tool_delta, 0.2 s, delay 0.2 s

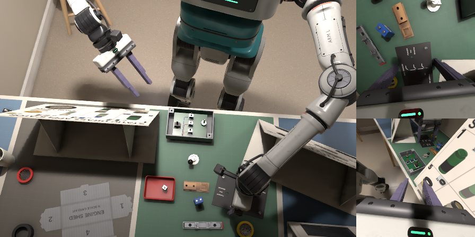R -123 898 468, 53 72 -45, -65 0 -76, 50. L 187 1011 138, 0 100 0, 28 0 96, 124. Base. Camera 1023, 0 93 37, 100 0 0

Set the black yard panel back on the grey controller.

R500500500 L500500496500500500477 B500500500
